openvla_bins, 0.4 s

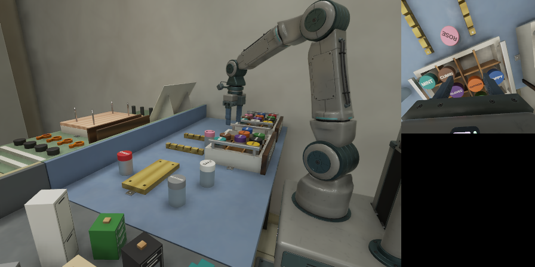R 147 -57 935, -1 95 30, 67 -22 71, 70. Base. Camera 363, 2 -95 -30

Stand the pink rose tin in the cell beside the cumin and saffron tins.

74 122 147 129 77 112 163 128 128 128
